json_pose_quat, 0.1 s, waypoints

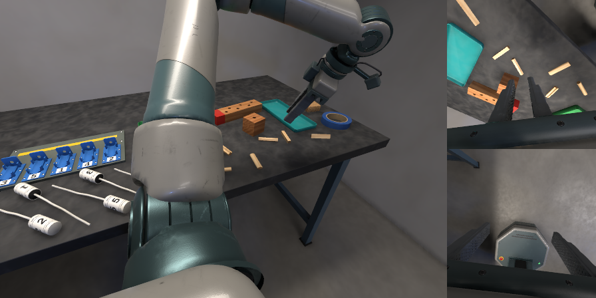R 516 79 987, 0 0 -100, 0 -100 0, 128. L 439 544 993, -17 45 -88, -64 -72 -25, 27. Camera 81 85 1272, 24 76 -60, 95 -31 0
{"right": {"position": [0.516, 0.079, 0.987], "rotation": [0.001, 1.000, 0.000, -0.001], "gripper": 0.128}, "left": {"position": [0.439, 0.544, 0.993], "rotation": [0.191, -0.915, 0.319, 0.159], "gripper": 0.027}}

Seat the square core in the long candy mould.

{"left": {"position": [0.455, 0.561, 0.974], "rotation": [0.250, -0.851, 0.414, 0.203]}}
